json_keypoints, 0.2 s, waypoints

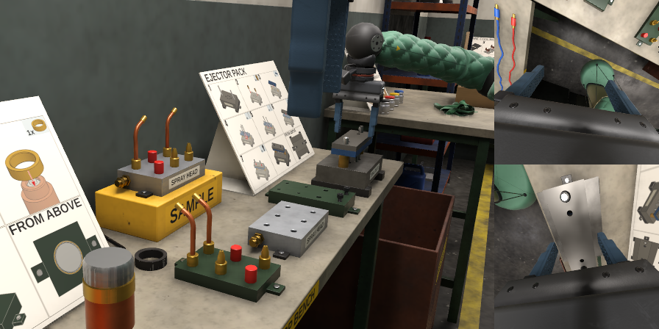R 534 -428 136, 0 1 -100, 99 -17 0, 72. L 515 451 351, 0 0 -100, 0 -100 0, 110. Camera 465 835 403, 25 -93 -28, -96 -27 4
{"right": {"points": [533.2, -429.2, 256.5, 488.5, -420.3, 136.3, 579.0, -435.8, 136.6]}, "left": {"points": [515.2, 451.1, 471.4, 514.9, 386.2, 351.3, 514.9, 516.2, 351.5]}}

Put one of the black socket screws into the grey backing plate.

{"right": {"points": [533.0, -407.8, 282.0, 507.7, -403.1, 162.0, 559.1, -410.1, 162.1]}, "left": {"points": [514.9, 451.2, 471.7, 514.6, 386.2, 351.7, 514.7, 516.2, 351.7]}}
